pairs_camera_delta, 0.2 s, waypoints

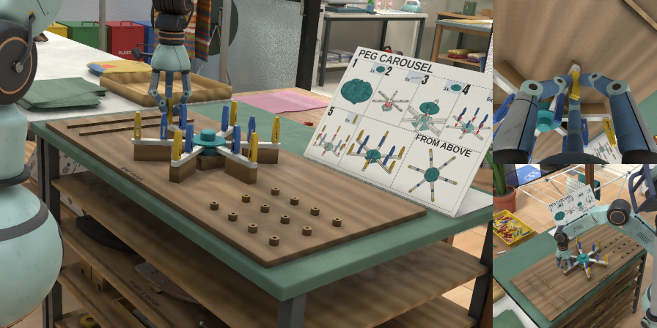R -182 -135 1461, -8 94 33, 77 -15 61, 13, tips 0 -13 146, 13 7 147, -14 8 147. Base. Camera 1302, 8 -94 -32

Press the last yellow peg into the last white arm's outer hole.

position x=+0 y=+0 z=+0 grip=+7 thumb thumb_x=+0 thumb_y=-4 thumb_z=+0 index index_x=+4 index_y=+2 index_z=+0 middle middle_x=-4 middle_y=+2 middle_z=+0
